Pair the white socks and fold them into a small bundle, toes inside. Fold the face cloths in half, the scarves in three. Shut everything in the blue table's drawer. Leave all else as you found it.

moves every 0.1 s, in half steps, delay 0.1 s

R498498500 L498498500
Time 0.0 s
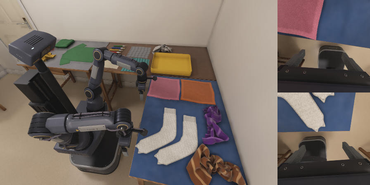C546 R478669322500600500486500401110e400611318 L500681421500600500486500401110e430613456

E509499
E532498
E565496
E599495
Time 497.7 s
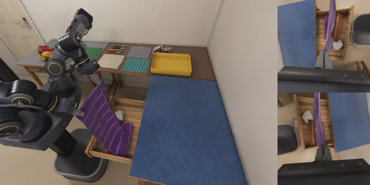C546 R429621336543587523589463475002e340536293 L441616380534593485410537525001e413560467

R484518504 L482516505e504506501
R486514504500498502500 L486516504500500502500
R488512502 L488512504
R490510501 L490510501
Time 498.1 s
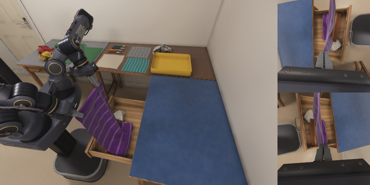C546 R427625337541588524590465476002e340536294 L438619381533593485410535525001e414561468

R492506501 L492506501
R494504501 L494504501500500502500
R496502501 L496502501
hold
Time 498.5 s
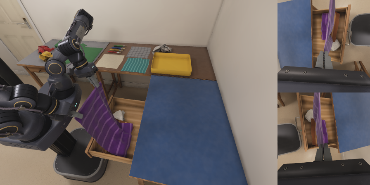C546 R426626337541588524590464476002e340536294 L437621381532594485410535525001e414561468

hold
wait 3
R500496500 L500496500
R502492500 L504492499500500498500
R506490499500502500500 L508488497
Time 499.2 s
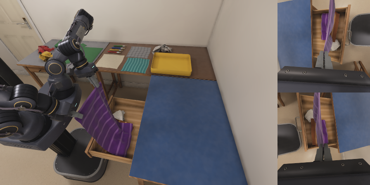C546 R426625337541588524590465476002e340536294 L438620381532594485410535525001e414561468

R508486497500502498500 L512486496500502498500
R512482496500502498500 L516484496499502496500
R514480496500502498500 L518482495499502496500
R516480496500504498500 L520480495499502496500
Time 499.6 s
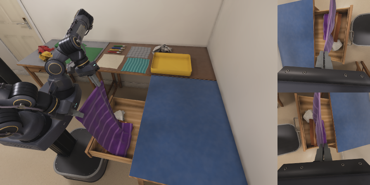C546 R429622336542588523590464474002e340536294 L441617380534593485411537526001e414561467

R516478496499504496500 L521478495
R516480496 L521478495499502496500
R516480496499502496500 L520480495499504496500
R518480495499504496500 L521480495e509506495
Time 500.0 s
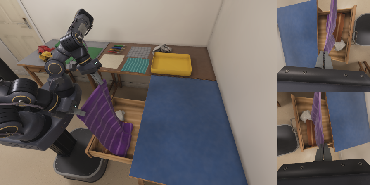C546 R433618335545587522588462473002e341536294 L446613379536592484412539527001e415561466

R518478495 L521480495499502496500e511506494
R518480497500504498500 L521482495499502496500
R516482498500504498500 L521480495499504496500
R516482498497504496500 L521480495497504496500
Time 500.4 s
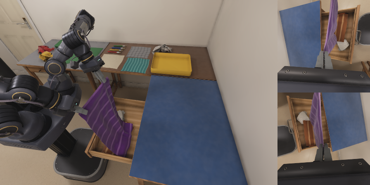C546 R437614334547586520587460470002e342535295 L451609378537591483413541529001e417562465

R516480496 L521480495497504496500
R518480497497504496500 L521482495
R518480495499504496500 L521482495500504498500
R518482497499504496500 L523482495499504496500
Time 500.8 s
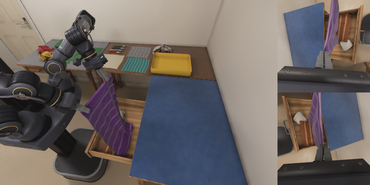C546 R441610333549585518585458469002e343535296 L456605377538590481415543531001e418562464

R518482497 L523482495497504496500
R518482497497504496500 L523484495497502496500
R518482495 L523482495497502496500
R518480495497502496500 L523482495499504496500e513510492
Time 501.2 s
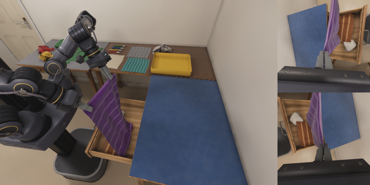C546 R445607333551584516583456467002e345534297 L462602376540589479417545532001e419562463

R518482495497502496500 L524482497499504496500
R518482497499504496500 L522482497
R518482497500504498500 L522480497497502496500
R520480497498504498500 L521482495
